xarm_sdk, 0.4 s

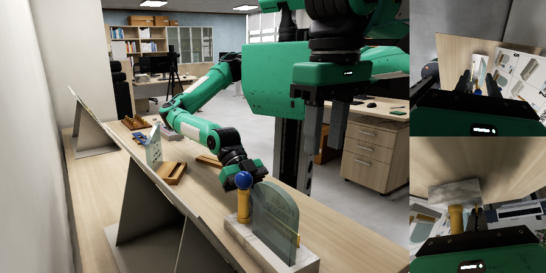R 666 214 59, 34 75 -56, -91 41 -1, 3. L 737 345 269, 1 0 -100, 91 -42 1, 40. Camera 1143 442 411, -73 -60 -31, -62 78 -4
right.set_servo_cartesian([665.5, 213.9, 58.9, -179.5, 55.7, -113.8])
right.set_gripper_position(24)
left.set_servo_cartesian([736.9, 344.9, 268.8, 179.6, 0.1, 65.5])
left.set_gripper_position(308)

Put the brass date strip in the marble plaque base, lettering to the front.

right.set_servo_cartesian([666.0, 214.2, 54.9, -179.9, 54.8, -114.1])
right.set_gripper_position(2)
left.set_servo_cartesian([736.7, 344.3, 268.9, 179.6, 0.1, 65.5])
